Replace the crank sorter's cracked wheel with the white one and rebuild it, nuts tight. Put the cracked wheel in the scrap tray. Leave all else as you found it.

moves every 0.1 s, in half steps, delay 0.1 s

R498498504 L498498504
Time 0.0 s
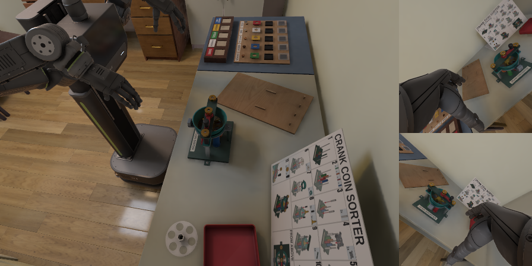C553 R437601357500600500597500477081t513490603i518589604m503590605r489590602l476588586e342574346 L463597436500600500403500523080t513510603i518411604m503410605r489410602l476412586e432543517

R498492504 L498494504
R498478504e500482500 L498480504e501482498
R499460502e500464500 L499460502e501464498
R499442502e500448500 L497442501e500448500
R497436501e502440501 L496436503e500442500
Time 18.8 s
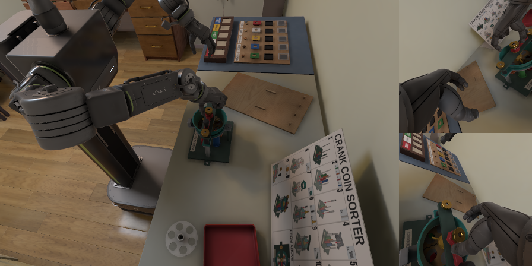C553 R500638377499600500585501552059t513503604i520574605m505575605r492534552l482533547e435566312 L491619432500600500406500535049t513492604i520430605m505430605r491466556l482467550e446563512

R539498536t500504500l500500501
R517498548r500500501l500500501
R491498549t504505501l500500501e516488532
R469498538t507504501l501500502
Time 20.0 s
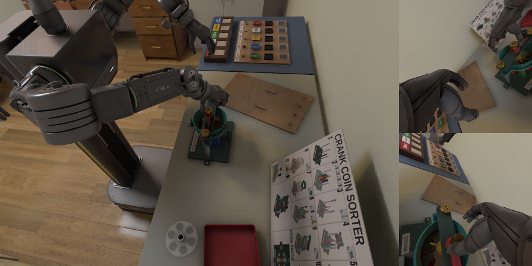C553 R500638378499600500586500552064t517498604i520574605m505575605r492534555l483533550e436566313 L490619432500600500406500535049t513492604i520430605m505430605r491466556l482467550e446563512

R539498529t494508500
R520498547t499509500
R491496547t503508501
R469496538t504506501
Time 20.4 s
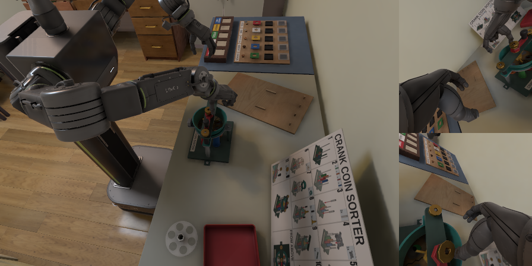C553 R506638381499600500585501552058t507504604i520574605m505575605r492534555l483533550e439566318 L491620432500600500406500535049t513492604i520430605m505430605r491466556l482467550e446563512

R453498516t506503501
R449498492t506499500e481482484
R462500469t505496500e476490471
R479500455t502493500e478508463
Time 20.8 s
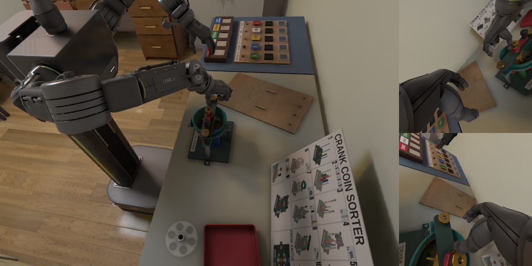C553 R500638384500600500585500552050t514512604i520574605m505575605r492534555l483533550e437564316 L491620432500600499406500535049t513492604i520430605m505430605r491466556l482467550e446563512

R504500453t498491500e486528463
R526500459t495491500
R542500480t491495500
R548500505t490501500
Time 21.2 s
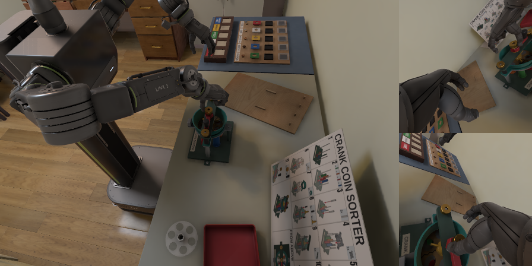C553 R500638378500600500586500552064t519498604i520574605m505575605r492534555l483533550e436567312 L490619432500600500406500535049t513492604i520430605m505430605r491466556l482467550e446563512

R539498529t492506500
R520498547t497508500
R493496548t502508500
R469496538t505506501
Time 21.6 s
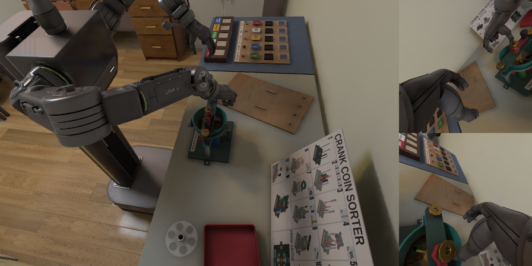C553 R506638381499600500585501552060t505502603i520574605m505575605r492534555l483533550e439568316 L491620432500600500406500535049t513492604i520430605m505430605r491466556l482467550e446563512

R453498516t509503501
R447500491t509499501e481488480
R453500465t507495501e470490464
R463500447t503492500e465494457
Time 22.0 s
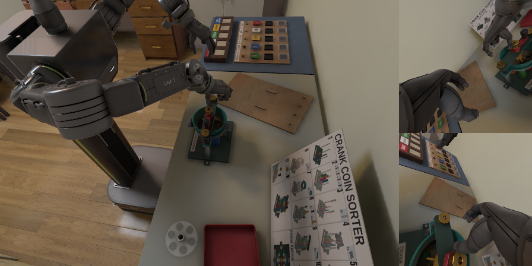C553 R500638384500600500585500552051t514511604i520574605m505575605r492534555l483533550e437566315 L491620432500600499406500535049t513492604i520430605m505430605r491466556l482467550e446563512

R476500453t499492500
Rt497494500
Rt497498500
Rt497501500
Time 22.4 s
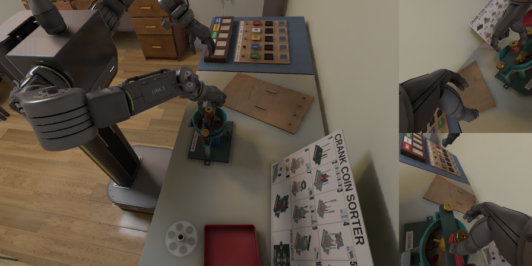C553 R496638377500600501585500552060t515503605i520574605m505575605r492534555l483533550e433566310 L491620432500600500406500535049t513492604i520430605m505430605r491466556l482467550e446563512

hold
R496498498
hold
hold
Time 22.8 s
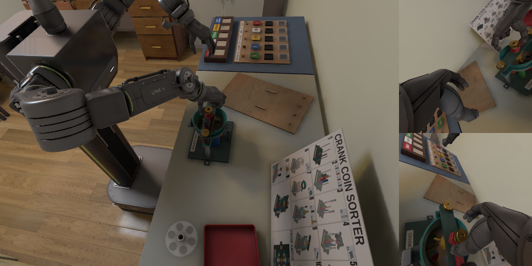C553 R496638377500600500585500552058t513504605i520574605m505575605r492534555l483533550e433566310 L491620432500600500406500535049t513492604i520430605m505430605r491466556l482467550e446563512

R505498504
R514498507
R528498502
R538498494
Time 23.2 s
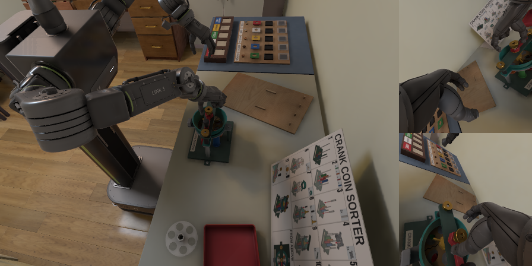C553 R498638378499600500585500552058t512504605i520574605m505575605r492534555l483533550e434566311 L491620432500600500406500535049t513492604i520430605m505430605r491466556l482467550e446563512

R545498499
R548498511
R537498530t500508500
R518498546
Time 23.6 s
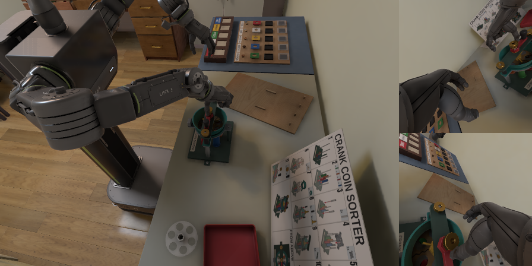C553 R504638378499600500585500552064t509499604i520574605m505575605r492534555l483533550e438568314 L491619431500600500406500535049t513492604i520430605m505430605r491466556l482467550e446563512

R491496549t505508501e516488532
R467498538t507505501e504482520
R451498515
R450498490t501498500
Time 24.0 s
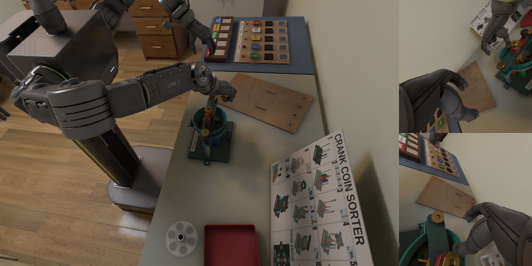C553 R504638385500600500585500552054t514508605i520574605m505575605r492534555l483533550e439566317 L491620432500600500406500535049t513492604i520430605m505430605r491466556l482467550e446563512

R455500464t499497500
R465500448t498496500
R476500456t497496500
R487500472t496498500
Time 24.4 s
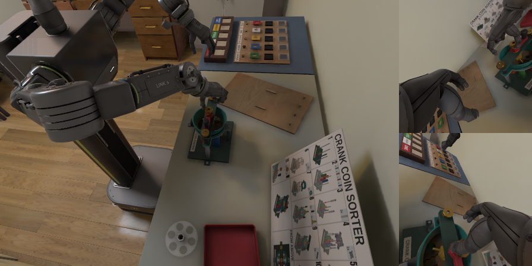C553 R497638380500600500586500552058t514504605i520574605m505575605r492534555l483533550e434565311 L491620432500600500406500535049t513492604i520430605m505430605r491466556l482467550e446563512

Rt498500500
Rt500501500
hold
hold
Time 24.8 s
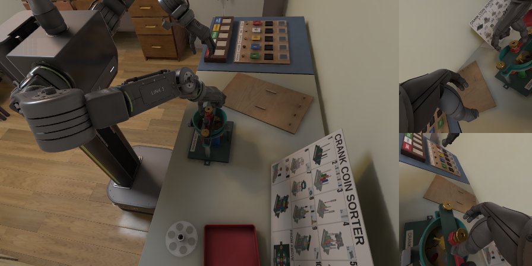C553 R496638377500600500585500552058t512504605i520574605m505575605r492534555l483533550e433566310 L491620432500600500406500535049t513492604i520430605m505430605r491466556l482467550e446563512

R496498498
hold
Rt500502500i500496500m500497500
R493498497t500508500i500491500m500492500
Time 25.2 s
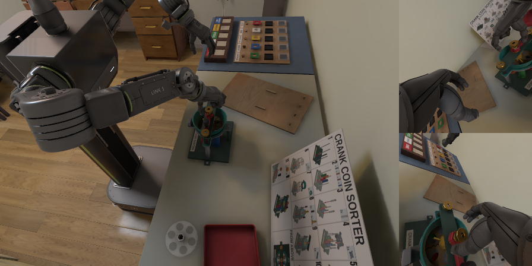C553 R496638377500600500585500552057t512504605i520574605m505574605r492534555l483533550e433566310 L491620432500600500406500535049t513492604i520430605m505430605r491466556l482467550e446563512

R489498495t500511500i500487500m500488500 L498496499
R486498491t500511500i500488500m500488500
R486498491t500510500i500488500m500488500
Rt500510500i500496500m500495500
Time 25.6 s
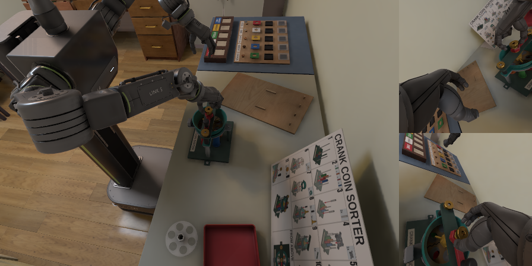C553 R495637376500600500585500552030t513517605i520558605m505559605r492534555l483533550e432566309 L491619432500600500406500535049t513492604i520430605m505430605r491466556l482467550e446563512

R493498497t500504500i500496500m500495500
Rt500500499i500499500m500499500
Rt501505498i500496499m500497499
Rt501512497i499495498m500496498r500500497l500500498
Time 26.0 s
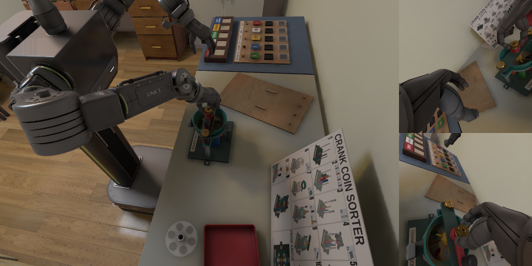C553 R494637376500600500585500552024t513520604i520556605m505556605r492534555l483533550e431565308 L491619432500600500406500535049t513492604i520430605m505430605r491466556l482467550e446563512

Rt501515496i499493498m500494497
Rt501513497m500494498l500500498
Rt501513497i499492498r500500498l500500498
Rr500500498
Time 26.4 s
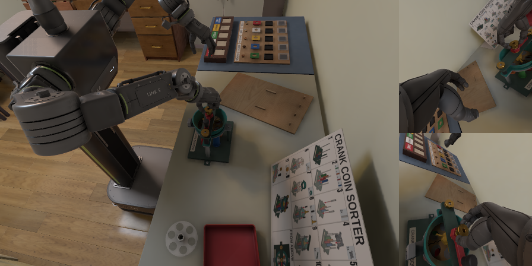C553 R494637376500600500585500552021t513522604i520555605m506556605r492534552l482533547e431565308 L491619432500600500406500535049t513492604i520430605m505430605r491466556l482467550e446563512

Rr500500498l500500498
Rr499500498
hold
Rr500500498l500501498
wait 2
R498496499r500501499l500501499
R498484499
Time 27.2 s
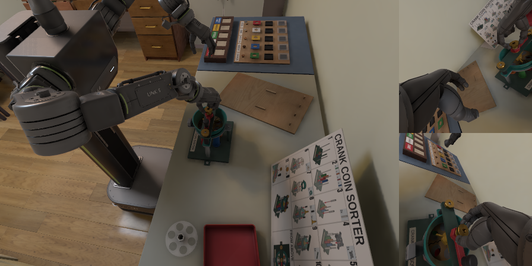C553 R494637376500600500585500552021t513522604i520555605m506555605r492534548l482534543e431565308 L491619432500600500406500535049t513492604i520430605m505430605r491466556l482467550e446563512

R496468498e491482500
R497454492
R498450481r500501499 L496500498
R499460464500508500500 L497504483500494500500
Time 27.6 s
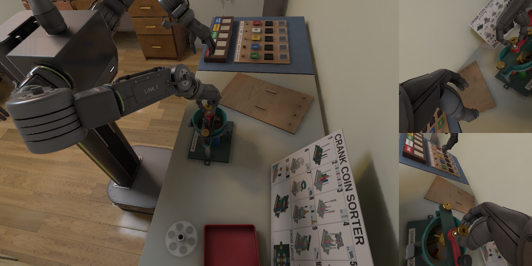C553 R494632375500600500585500552021t513522604i520555605m506555605r492535547l482535543e429563308 L491619432500600500406500535049t513492604i520430605m505430605r491466556l482467550e446563512

R501474445500516500500 L499512464500488500500
R502490419500524500500 L502520430500476500500
R504502398500530500500e458528449 L505528401500466500500
R504512396500528500500 L506534375501456498500
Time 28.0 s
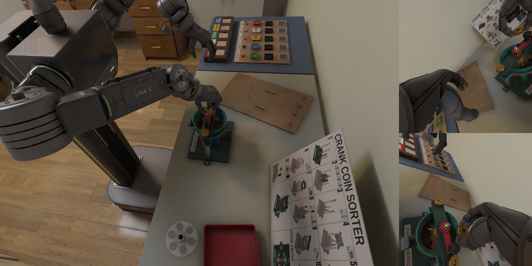C553 R495629365500600500590500543021t513522604i520555605m506555605r492536547l482535543e424563302 L491622424499600500403500525049t513492604i520430605m505430605r491466556l482467550e453559502

R502522406500526500500 L505536361501452498500e575468312
R503548418500522500500e477552460 L505538357501450498500e555466294
R502576424498520499500e486562465 L505538357500450500500e529468286
R501604432498518499500 L506540359499450497500e511482287
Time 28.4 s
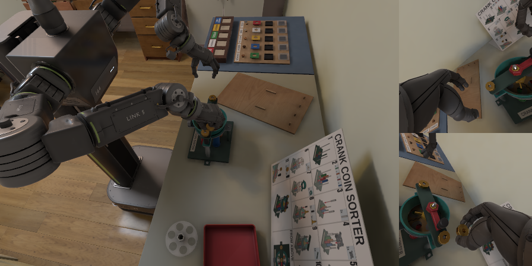C553 R496635351500600501595500531021t513522604i520555605m506555605r492536547l482535543e419571295 L493628402499600501400499499049t513492604i520430605m505430605r491466556l482467550e463554472

R501622441498516499500e501578478 L507538362499452497500e502508302
R500634449500514500500e506586483 L505534376499458497500e501534337
R501636456500514500500 L502526397499464497500e508556378
R500632458500512500500 L500520429498476499500e513558424
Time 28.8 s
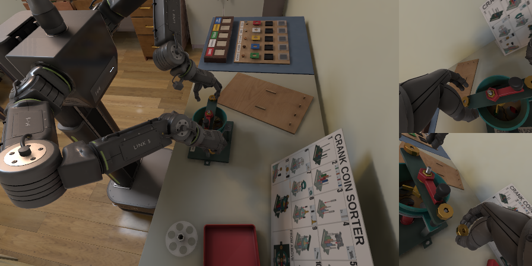C553 R496655341499600501597500523021t513522604i520555605m506555605r492536547l482535543e419583292 L494634381500600501403500475049t513492604i520430605m505430605r491466556l482467550e463556444

R499618464498512499500 L500512458498484499500e513548458
R499596473 Le509530480
R497570483498506499500
R498550490
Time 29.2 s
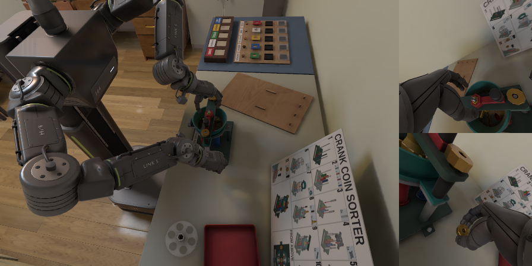C553 R497672336499600500598501518021t513522604i520555605m506555605r492536547l482535543e421592292 L494635376500600500405500468049t513492604i520430605m505430605r491466556l482467550e465562439

R497538492
R497532496
R498530499
R500526500
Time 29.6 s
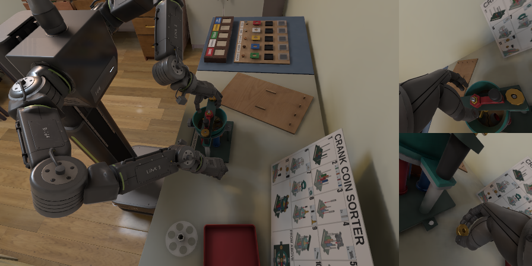C553 R497678335500600500599500517021t513522604i520555605m506555605r492536547l482535543e421596293 L494635376500600500405500468049t513492604i520430605m505430605r491466556l482467550e465562439

R499522502
hold
R496506503501502498500
hold
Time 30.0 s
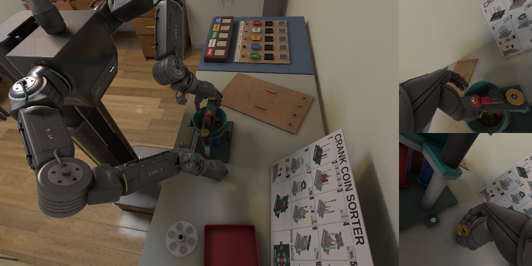C553 R497681335500600500599500517021t513522604i520555605m506555605r492536547l482535543e422598293 L494635376500600500405500468049t513492604i520430605m505430605r491466556l482467550e465562439

R497500501
R499500502500500500500
hold
hold
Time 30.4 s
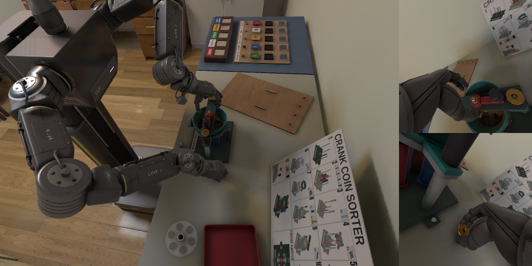C553 R497681335500600501599500516021t513521604i520555605m506555605r492536547l482535543e421598293 L494635376500600500405500468049t513492604i520430605m505430605r491466556l482467550e465562439

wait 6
R499498502t500507498i500496499m500497499 L498510504t500494500i500506500m500505500
Rt500501500i500500501m500499500 L498522504t500488500i500512500m500511500
Rt500499500i500501500m500501500 L498534504t500488500i500512500m500512500e512532497
Rt500499500i500502500m500502500 L499538502t500489500i500510500m500511500
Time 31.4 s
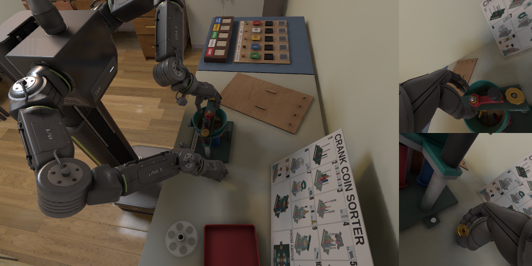C553 R497681335500600501599500516024t513520604i520556606m506556605r492536547l482535543e422598293 L494638376500600500405500468030t513482605i520440605m505439605r491466556l482467550e466564438

Rt500498500i500502500m500503500 L499534502t500496499i500501499m500502499l500500499
Rt500498500i500503500m500503500 L499524502t500501500i500501500m500501500
Rt500492500i500509500m500509500r500500502l500499503 Lt500499500i500501500m500501500
Rt500488500i500514500m500513500r500499503 Lt501491498i500505499m500505499r500500499
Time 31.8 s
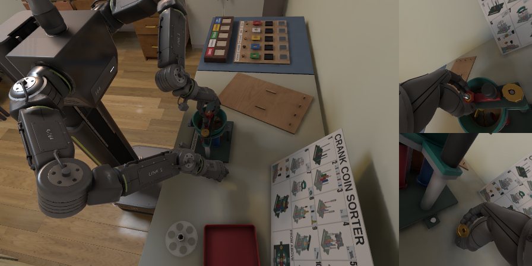C553 R497681335500600501599500516032t512516604i520560605m506561605r492535547l482535544e421598293 L494642376500600500405500468024t513480605i520443605m505443605r491466556l482467550e467568438

Rr500498506l501498503 Lt501489497i500505499m500505498r500500497l501500498
Rt500495500l501499504 Lt501489497i499505499m500505498
Rr500500503 Lt501488497i499506499m499506498r500500498l501500498
Rr500500503 Lt501488497r500500498l500500498
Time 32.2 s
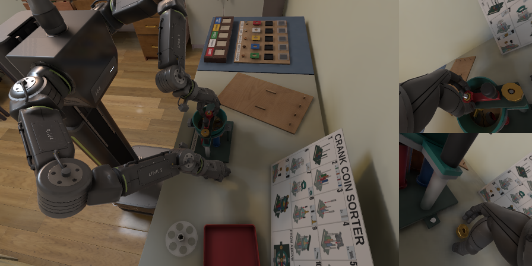C553 R497681335500600501599500516052t512507604i520572605m506571605r492534553l482533549e421598293 L494643376500600500405500468021t513478604i520444605m505444605r492466553l483467547e467568438

Rl500500502 Lt501486496i499507498m500507498r500500498l500500498
R496496503 Lt501485496i499508498m500507498r500500498l500500498
R496486503
R496474503 L498496504t501484496m500508498r500500498l500499498
R497454505 L496484503
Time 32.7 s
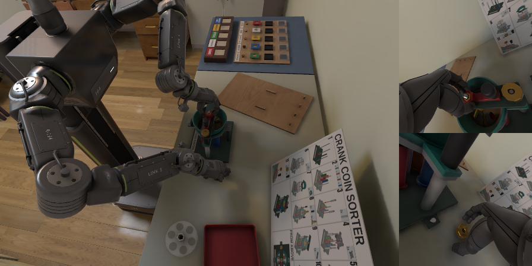C553 R497680335500600501599500516052t512507604i520572605m506571605r492534555l482533550e421597292 L494643376500600500405500468021t513478604i520444605m505444605r492466550l482467545e467568438

R496440509 L498466504
R497434512500508500500 L497440505m499508497r500499498l500499499e486462507
R495436515500514500500 L498424510e476440509
R492424523500524500500 L494432517500502500500e470432512
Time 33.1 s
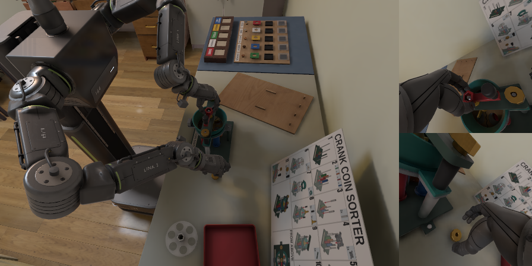C553 R496671336500600501599500513052t512507604i520572605m506571605r492534555l482533550e419593291 L494636376500600500405500468021t513478604i520444605m505444605r492466548l482465543e465563439

R489404532500532500500e503458504 L492452532500506500500e469432519
R488384541499538502500e507448508 L488482558500514500500e476440542
R485370546499540502500e513440515 L484506587499522502500e488454572
R485374546499540502500e516442518 L479524612499528502500r500499499e498468598
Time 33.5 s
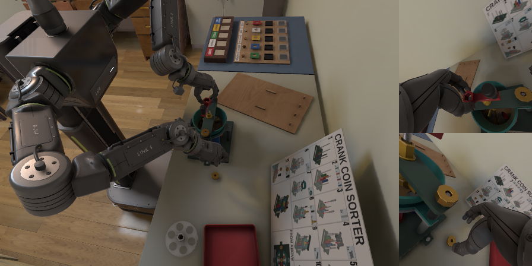C553 R495655341500600501600500495052t512507604i520572605m506571605r492534555l482533550e420586292 L493631383500600500403500474021t513478604i520444605m505444605r492465548l482465543e461552445

R487388542498536499500e518446522 L475534623499530502500
R489414532500528500500 L475532614500528500500
R491440524500522500500 L478530594500524500500
R492462521500518500500 L481534568502518501500
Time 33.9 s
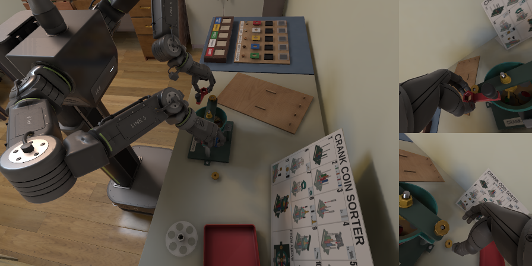C553 R493640347500600501598500478052t512507604i520572605m506571605r492534555l482533550e422579295 L490636401500600499401500489020t513478604i520444605m505444605r492465547l482465543e461550462

R492478521500520500500 L486544553502514501500
R490486531500528500500e533474533 L487570551502512501500
R488490541499536502500e542460546 L487596556500512500500e537578548
R486490544499538502500e544450556 L486618562499514502500e544604556
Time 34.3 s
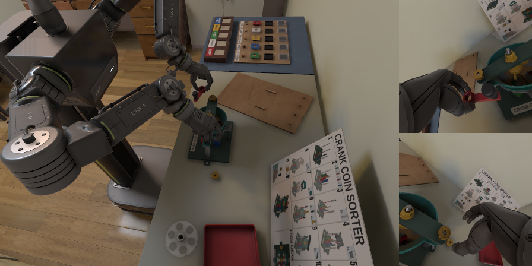C553 R492637350500600501594500465052t512507604i520572605m506571605r492534555l482533550e426575299 L488645409500600500400500497020t513477604i520444605m505444605r492465547l482465543e464555468

R488492541497534501500e540448556 L486628564499516502500e544626567
R491492529498526499500e529456547 L486628564500516500500e534628569
R493496519500516500500e520466533 L484620557500514500500e520632576
R496496509500508500500 L485598546500512500500e510616569
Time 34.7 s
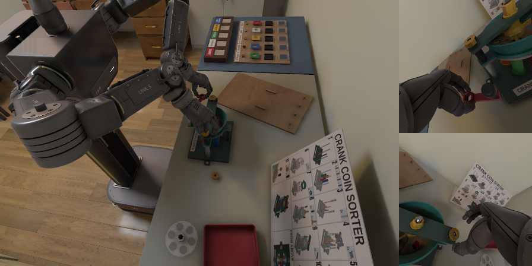C553 R491636356500600500587500450052t512507604i520572605m506571605r492534555l482533550e431568306 L487665419499600500400499505020t513477604i520444605m505444605r492465547l482465543e470574479

R496498503 L489574532498508499500e501598555
L494552522e497568539
L496540514
L497534507500502500500
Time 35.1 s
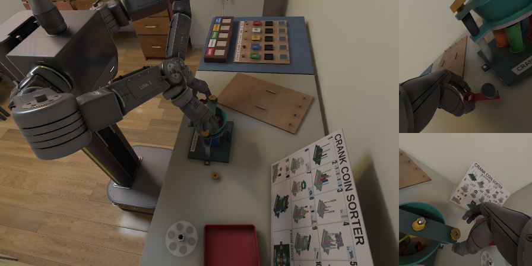C553 R491636356500600500586500449052t512507604i520572605m506571605r492534555l482533550e431566307 L485675423500600500400500509020t513477604i520444605m505444605r492465547l482465543e470587486

L497532505
L496528503
L497522501e500526504
L497514501
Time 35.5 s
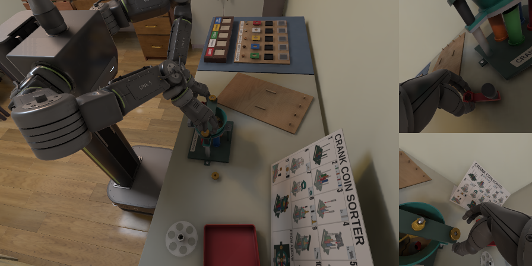C553 R491636356500600500586500449052t512507604i520572605m506571605r492534555l482533550e431566307 L485680424499600500400499510020t513477604i520444605m505444605r492465547l482465543e470591486

R497498501
hold
hold
hold
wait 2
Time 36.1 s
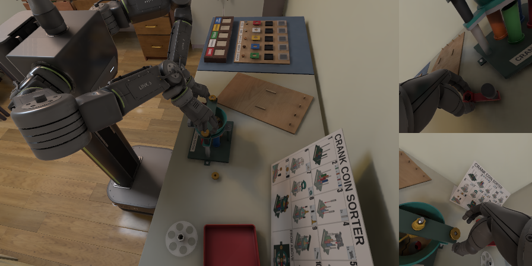C553 R491636356500600500586500449052t512507604i520572605m506571605r492534555l482533550e431567307 L485681423500600500400500510020t513478604i520444605m505445605r492465547l482465543e470593487

R499500502
hold
hold
R499498502
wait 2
Lt501492498i500504499m500504499
L497500501t499500500i500501500m500501500
Lt500501500i500499500m500499500
L497498501t500501500i500498500m500498500
L497488501t500501500i500497500m500498500
L498474499t500502500i500497500m500497500
